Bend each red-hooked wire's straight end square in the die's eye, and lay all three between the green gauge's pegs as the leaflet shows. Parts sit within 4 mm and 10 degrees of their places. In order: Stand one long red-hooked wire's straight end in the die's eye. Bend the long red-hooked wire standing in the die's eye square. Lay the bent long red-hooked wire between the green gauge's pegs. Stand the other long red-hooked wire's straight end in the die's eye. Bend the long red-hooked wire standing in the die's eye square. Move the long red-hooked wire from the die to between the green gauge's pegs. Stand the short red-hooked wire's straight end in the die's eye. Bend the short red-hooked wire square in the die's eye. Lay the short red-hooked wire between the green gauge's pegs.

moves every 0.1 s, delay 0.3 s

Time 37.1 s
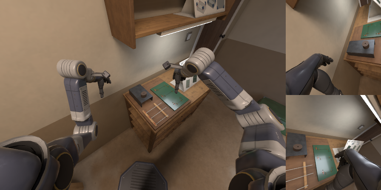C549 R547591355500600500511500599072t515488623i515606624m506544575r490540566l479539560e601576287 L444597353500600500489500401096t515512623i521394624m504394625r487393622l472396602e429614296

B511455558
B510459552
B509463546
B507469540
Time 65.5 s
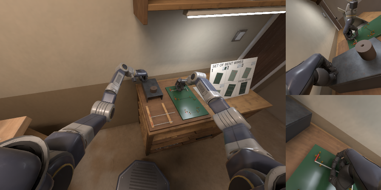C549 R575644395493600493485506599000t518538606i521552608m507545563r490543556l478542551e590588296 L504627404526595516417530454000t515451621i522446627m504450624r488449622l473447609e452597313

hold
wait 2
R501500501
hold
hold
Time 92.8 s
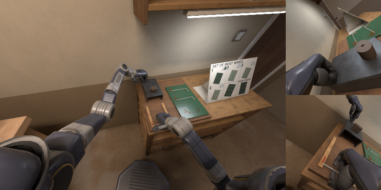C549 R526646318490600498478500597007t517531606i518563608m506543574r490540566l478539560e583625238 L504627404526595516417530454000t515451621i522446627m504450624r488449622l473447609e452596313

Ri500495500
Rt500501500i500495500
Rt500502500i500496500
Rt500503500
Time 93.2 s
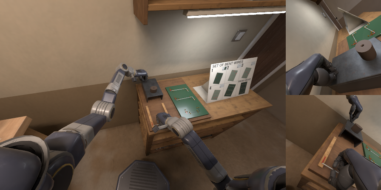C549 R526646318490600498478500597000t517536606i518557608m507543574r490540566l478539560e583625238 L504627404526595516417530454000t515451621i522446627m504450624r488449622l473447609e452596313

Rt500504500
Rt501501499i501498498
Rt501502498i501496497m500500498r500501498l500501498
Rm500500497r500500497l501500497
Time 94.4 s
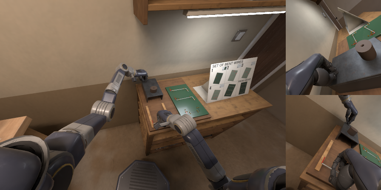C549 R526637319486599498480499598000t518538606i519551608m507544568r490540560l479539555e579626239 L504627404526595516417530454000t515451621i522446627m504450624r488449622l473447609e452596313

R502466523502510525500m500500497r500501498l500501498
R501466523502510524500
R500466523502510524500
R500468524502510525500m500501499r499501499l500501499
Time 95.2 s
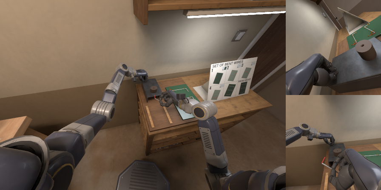C549 R524606338428568515512491599000t518538606i519551608m507544563r490542556l478541551e578626248 L504627404526595516417530454000t515451621i522446627m504450624r488449622l473447609e452596313

R496490542502499526500
R496494544502498526500
R496497544502497525500
R496500540502497523500
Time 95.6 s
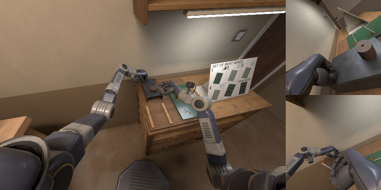C549 R522596354408535519518494598000t518538606i519551608m507545563r490542556l478542551e580624254 L504627404526595516417530454000t515451621i522446627m504450624r488449622l473447609e452596313

R497503535502498520500
R497506529502499516500
R496508522501499512500
R497506512500500507500
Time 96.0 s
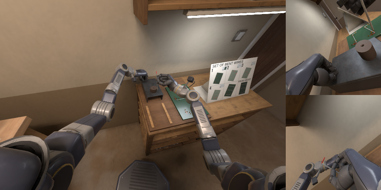C549 R520593372401499514514498599000t518538606i519551608m507545563r490542556l478542551e579621265 L504627404526595516417530454000t515451621i522446627m504450624r488449622l473447609e452597313

hold
hold
hold
hold
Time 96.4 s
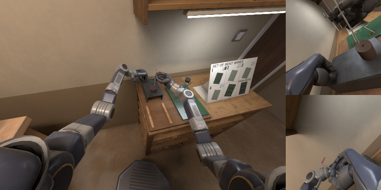C549 R519594379402483513513499599000t518538606i519551608m507545563r490542556l478542551e574620271 L504627404526595516417530454000t515451621i522446627m504450624r488449622l473447609e452597313

hold
R500503499
R500505498
hold
R500501500
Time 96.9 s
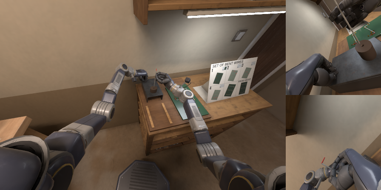C549 R519595379402483513514499599000t518538606i519551608m507545563r490542556l478542551e574620271 L504627404526595516417530454000t515451621i522446627m504450624r488449622l473447609e452597313

R500501500
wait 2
R501502501
R501504500
R500506500
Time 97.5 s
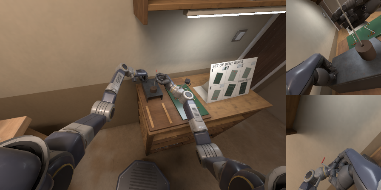C549 R519596378402483513514499599000t518538606i519551608m507545563r490542556l478542551e573621270 L504627404526595516417530454000t515451621i522446627m504450624r488449622l473447609e452597313

R500508501
R499512501
R499515502499499499500
R499516502498499498500
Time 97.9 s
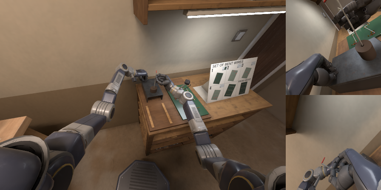C549 R520597378402483513514499599000t518538606i519551608m507545563r490542556l478542551e573621270 L504627404526595516417530454000t515451621i522446627m504450624r488449622l473447609e452597313

R499515502498500498500
R499510501
hold
hold
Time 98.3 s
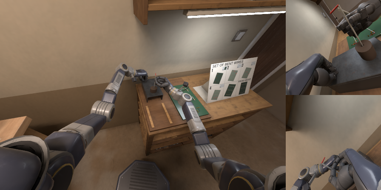C549 R519603379402485513513500599000t518538606i519551608m507545563r490542556l478542551e572622270 L504627404526595516417530454000t515451621i522446627m504450624r488449622l473447609e452597313

Rt500504498i501495497r500501500
Rt500501499i500498499
Rt500499500i500501500r500499500
Rt500498500i500502500r500499500
Rt500497500i499504500
Rt500493500i499510500m500500502r500500502l500499501
Rt500494501i499510500m500499506r500501504l500499503
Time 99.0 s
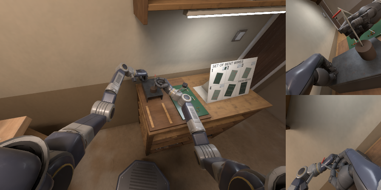C549 R519605379402486513513501599000t517537606i519551608m507545563r490542556l478542551e572622270 L504627404526595516417530454000t515451621i522446627m504450624r488449622l473447609e452597313

Rt500497500m500498507r500499504l501498506
Rm500499507r500499503l500499504
Rm499500505r500497504l500500502
R502500500m499501504l500500502
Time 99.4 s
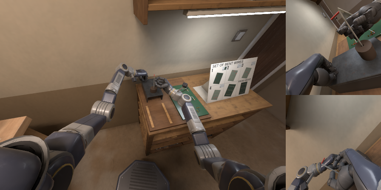C549 R519605379402486513513501599007t517531607i518561608m507544567r490542559l478541553e572622270 L504627404526595516417530454000t515451621i522446627m504450624r488449622l473447609e452597313

R509498495497500500500r500499503e509500494
R515494487494499500500
R506489476491498501500r500501501l501500502
R490486467488497501500r500501501
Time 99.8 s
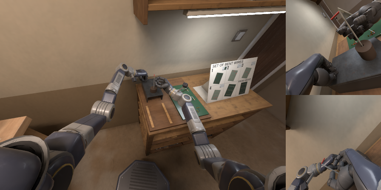C549 R520605379402486513513501599007t517531606i518563608m506543573r490539563l478540557e572622269 L504627404526595516417530454000t515451621i522446627m504450624r488449622l473447609e452597313

R477486470488497500500r500501501
R470488480489497500500r500501501l500499501
R468491492491497500500
R471493503493498501500r500500501
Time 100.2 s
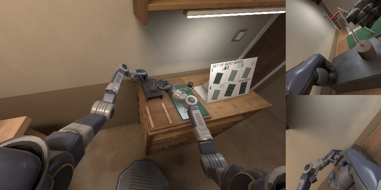C549 R519600367402487512510516598007t517531606i518563608m506544574r490540565l479540559e576624261 L504627404526595516417530454000t515451621i522446627m504450624r488449622l473447609e452597313

R484495514493499502500
R499496523491499504500e510486525
R510496529487500507500e512483527
R515497531482500509500
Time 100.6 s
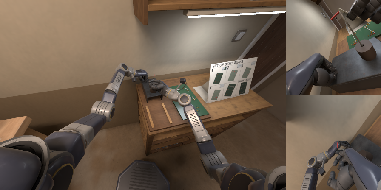C549 R507596365401488511507529596007t517531606i518563608m506544574r490540566l478539560e577623263 L504627404526595516417530454000t515451621i522446627m504450624r488449622l473447609e452596313

R521500536479501510500
R525504538479501511500i499507501
R525508535479501511500i499509501
R524512531478501511500i498510501 L501521499
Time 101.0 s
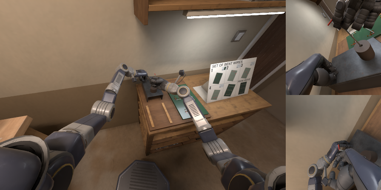C549 R508593376403480513501550587004t517531606i519557607m506544574r490540566l478539560e582617275 L505627405526595516417530454000t514451621i522446627m504448625r488449622l473447609e453597315

R521515528479500511500i498510502
R520519527479499511500i498510502
R519522526478499511500i498510502
R518525524478500511500i498510502
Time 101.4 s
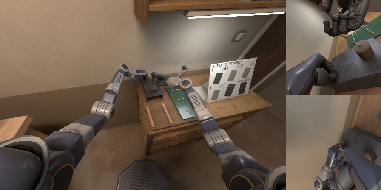C549 R514593386407470523492574566005t517531606i518559606m506544574r490540566l478539560e583610284 L505627405526595516416530454000t514451622i522446627m504448625r488449622l473447609e453597315

R516528522478500512500i498510501e496488514
R515531519478500512500i499510501
R513533516479500511500
R511534513479499511500
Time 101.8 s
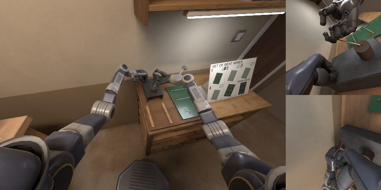C549 R519597395413464533479589540006t517531606i518562608m506544574r490540566l478539560e582604291 L505627405526595516416530454000t514451622i522446627m504449624r488449622l473447609e453597315

R509532509482499510500
R507530506485500508500i499507501
R505525502491500504500
R503518500
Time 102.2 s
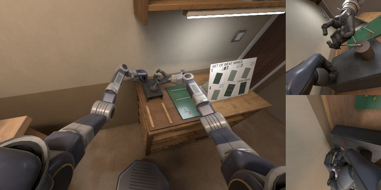C549 R522603401419462544464592512008t517531606i518564608m506544574r490540566l478539560e579598297 L504627405526595516416530454000t515451622i522446627m504449624r488449622l473447609e453597314

R503506499498499500500
R504496498497499497500i499506501
R505493495495498490500
R505493494493497481500i500498500
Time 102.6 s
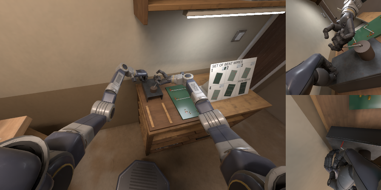C549 R523606403420464548460592503008t517531606i518564608m506544574r490540566l478539560e577595299 L504627404526595516416530454000t515451622i522446627m504450624r488449622l473447609e452597314

R506499493492497477500i501494499e516473508
R506504492491497476500i501494499
R507510491490497475500
R507513491490496475500
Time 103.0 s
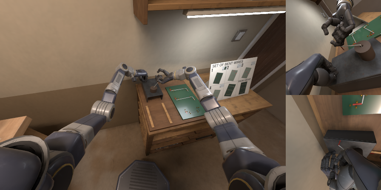C549 R524604400413486548481598493010t517531606i517568609m506544574r490540566l478539560e582591299 L504627404526595515416530454000t515451621i522446627m504451624r488449622l473447609e452597313

R507516491490496475500i500498500
R506518491490497475500i500499500
R505520491490497475500
R504520492491497477500
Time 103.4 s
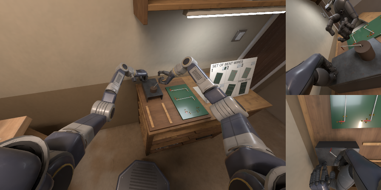C549 R528610395413526542519596479008t517531606i518564608m506544574r490540566l478539560e585579303 L504627404526595515416530454000t515451621i522446627m504451624r488449622l473447609e452596313

R502513496495498485500
R501505499e496493504
hold
hold
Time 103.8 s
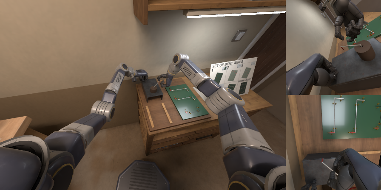C549 R530619390427560533551580469007t517531606i518563608m506544574r490540566l478539560e579571308 L504627404526595515416530454000t515451621i522446627m504450624r488449622l473447609e452597313

R498503501500506500500
R496505500501512499500
R495507501501511499500
R494507503501508499500
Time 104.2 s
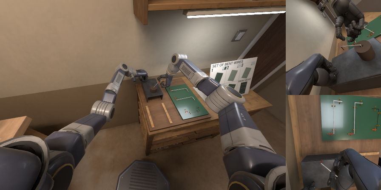C549 R531619390429561534552579468007t517531606i518563608m506544574r490540566l478539560e578569309 L504627404526595515416530454000t515451621i522446627m504451624r488449622l473447609e452597313

R493508505
R493508505
R496505504
hold
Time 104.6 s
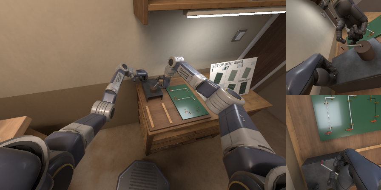C549 R528622391435562545549579462007t517531606i518563608m506544574r490540566l478539560e579571308 L504627404526595515416530454000t515451621i522446627m504450624r488449622l473447609e452597313

hold
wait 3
R501501502
hold
hold
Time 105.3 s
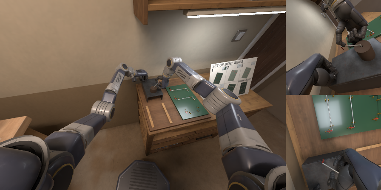C549 R527623392435562545549579462007t517531606i518563608m506544574r490540566l478539560e576571309 L504627404526595515416530454000t515451621i522446627m504451624r488449622l473447609e452597313

hold
Rt500504501i500495500
hold
Rt500504500i501495500
Ri501494500
Ri501494500
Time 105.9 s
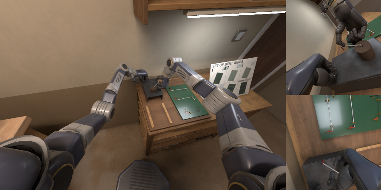C549 R527623392435562545549579462006t517532606i518562608m506544574r490540566l478539560e576571309 L504627404526595515416530454000t515451621i522446627m504451624r488449622l473447609e452597313

Rt500501500i500494499
Rt500502500i500496499
Rt500503500
Rt500503500
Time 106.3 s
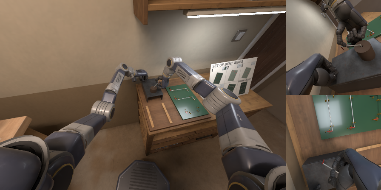C549 R527623392435562545549579462000t517536606i519555609m506544574r490540566l478539560e576571309 L504627404526595515416530454000t515451621i522446627m504451624r488449622l473447609e452597313

Rt500500499
Rt501502498i501496498m500500499r500500498l501501498
Rt501503498m500500497r500500497
R500499501501500499500i501496498r500500497l501500497
R500495501504500497500t500504498m500500497r500500497l500500498
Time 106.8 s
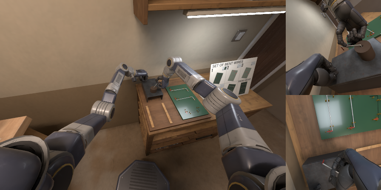C549 R527623392435562545549579462000t517538607i519552608m506544574r490540566l478539560e576571309 L504627404526595515416530454000t515451621i522446627m504450624r488449622l473447609e452597313

R500491501505500497500t500505498i501495497m500500497r500500497l500500498
R500487502t501506497i501494496m500500497r500500497l500500498
R500485502m500500497r500500497l501501498
R500484502m500500497l501501498
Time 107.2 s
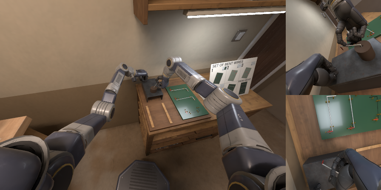C549 R527622392437562546550579464000t518538606i520551608m506544571r490540563l479539557e577571309 L504627404526595515416530454000t515451621i522446627m504450624r488449622l473447609e452597313

R501483501m500500497r500501497l500501498
R503481499501498500500m500500497l500500498
R509483495503492501500e517493494
R517491488506483502500m500501498r499501499l500501498
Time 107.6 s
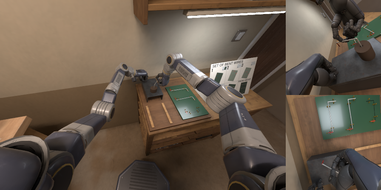C549 R527616392437562548551579466000t518538606i520551608m506544567r490540560l479540554e578568309 L504627404526595515416530454000t515451621i522446627m504450624r488449622l473447609e452597313

R523497484509477502500
R525499483509475502500
R525499483509475502500r500501499
R524500483509475502500e526511478
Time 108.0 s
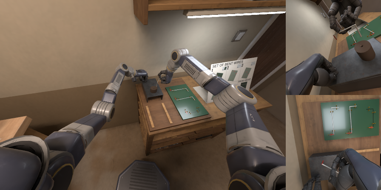C549 R531608389431558542554581477000t518538606i520551608m506544564r490541557l479541552e586567306 L505627404526595515416530454000t515451621i522446627m504451624r488449622l473447609e452597313

R523500483509475502500e522510479
R523500483509475502500e518509481
R523501484510475501500e515508483
R523502483510475499500
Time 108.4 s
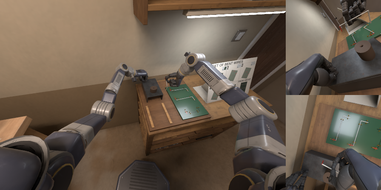C549 R541607380417551521554583510000t518538606i520551608m506545563r490542556l478542551e599572296 L504627404526595515416530454000t515451621i522446627m504451624r488449622l473447609e452597313

R522504483511476497500
R521506483512477495500
R521509483513478493500
R520511483513479491500
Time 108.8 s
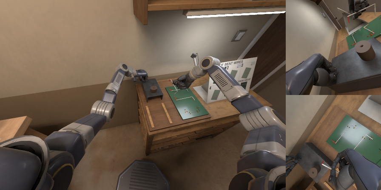C549 R552607371413549496544580541000t518538606i520551608m506545563r490542556l478542551e606576288 L504627404526595515416530454000t515451621i522446627m504451624r488449622l473447609e452596314

R518513484514481489500e513504479
R518515484515482488500
R517516483515482488500
R517516483516483487500
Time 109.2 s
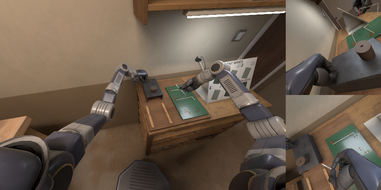C549 R561611362423560479532565569000t518538606i520551608m506545563r490542556l478542551e611580280 L504627404526595515416530454000t515451621i522446627m504451624r488449622l473447609e452596314

R517516484516483487500
R517516483515483488500
R517517483515483488500e506512467
R516517483515483488500
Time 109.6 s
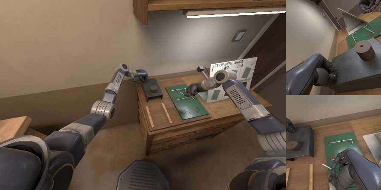C549 R570618354443579477521541589000t518538606i520551608m506545563r490542556l478542551e616584269 L504627404526595515416530454000t515451621i522446627m504451624r488449622l473447609e452596314

R515517484515484488500
R514518485513486489500
R513519486512487490500
R512521487511488491500
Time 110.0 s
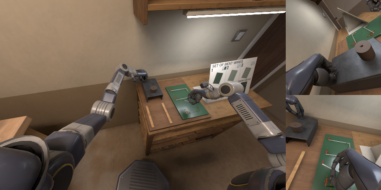C549 R579626347464592486501516599000t518538606i520551608m506545563r490542556l478542551e618589255 L504627404526595515416530454000t515451621i522446627m504451624r488449622l473447609e452596314

R509517491508491494500
R504508497503496497500
R500502501500499499500
hold
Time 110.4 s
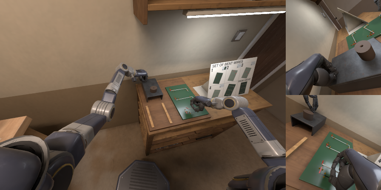C549 R585634340481598499482498598000t518538606i520551608m506545563r490542556l478542551e616597241 L504627404526595515416530454000t515451621i522446627m504451624r488449622l473447609e452596314

hold
hold
hold
hold
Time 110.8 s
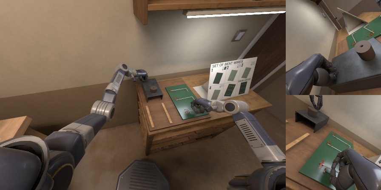C549 R586636339483599501478495597000t518538606i520551608m506545563r490542556l478542551e615598239 L504627404526595515416530454000t515451621i522446627m504451624r488449622l473447609e452596314

hold
R499507501
R500514501500501499500e497503497
R500515501e497503497
R500512501e497504498
R500511502e497505498
R500510502e497504499
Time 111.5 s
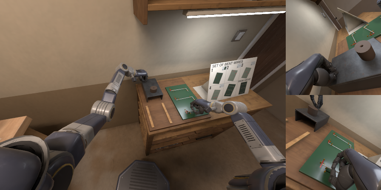C549 R586639339484599501479495598000t518538606i520551608m506545563r490542556l478542551e614599238 L504627404525595515416530454000t515451621i522446627m504451624r488449622l473447609e452596314

Re499502499
R500502501
hold
hold
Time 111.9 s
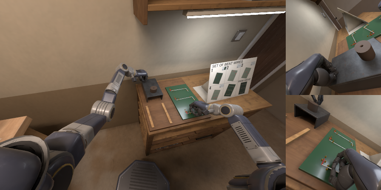C549 R587644340484599501479495598000t518538606i520551608m506545563r490542556l478542551e613601238 L504627404526595515416530454000t515451621i522446627m504451624r488449622l473447609e452596314

Rt501504498i500495497r500501500 L500507497t502494498i498512496m500503500
R499500501t500501499i500498499 L500493497t503482491i497519492m501506498
R499492501t500499500i500501500r500499500 L497479497t506470481i497526487m501510495
R499482498t500498500i500503500r500499500 L490467496t506469479m501510494
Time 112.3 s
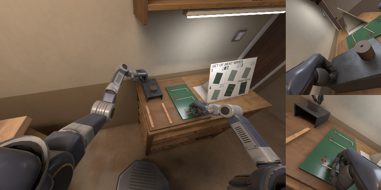C549 R587644339484599501479495598000t518538606i520551608m506545563r490542556l478542551e613601238 L504627404526595515416530454000t515451621i522446627m504451624r488449622l473447609e452596314

R498472496t500497500i500504500 L477471492t506470480i496523488
R498466494t500495500i500507500m500500501r500500501l500500501 L465480490i497522488
R496465487t500494501i499509500m500499505r500500503l500499504e509486495 L460486490
R495467479t500497500m500498507r500499504l501497504e508486487 L458488490
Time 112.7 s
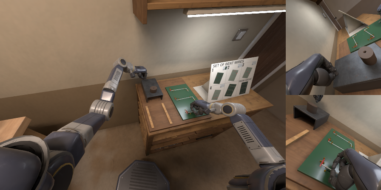C549 R586641338484599501479496598000t518537606i520552608m506545563r490542556l478542551e613599236 L502619402524596513416527454000t514450621i522450625m504451624r488449622l473447609e450595312

R495469474m500499507r500499507l501498505e505489483 L458489490
R494470471i499501500m500500506r500499505l500500503e503492482 L461490490t506477487i497518491m501509496
R494471470r500500504l500500503e503490481 L476494493t503485491i498513494m500506497
R494473473r500500502e503490483 Lt502493495i499509497m499504499
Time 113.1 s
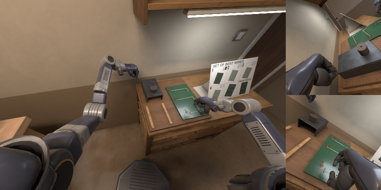C549 R585624332484599502479495598006t518531606i519562608m506543569r490541560l479539555e617594233 L484612397524596513416528453000t514449621i522450625m504450624r488449622l473447609e443598311

R497484483m500500501r500500502l500500502e502493491 L500500499t500501499i499504499m499501500
R499495494 Lt499508501i498499500m500499501
hold
R499500500500500500500l501500501
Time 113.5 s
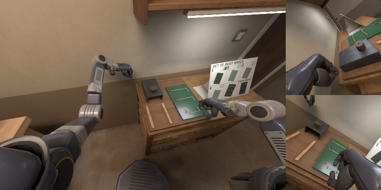C549 R583612320484599502479495598006t518531606i518562608m506543573r490540565l478539558e618590224 L476610396524596513416528454000t514451620i524451625m503451625r488449622l473447609e438599310

Li500499501
Rm500501501 Li501498501
R499499498
R499498497 L499499498
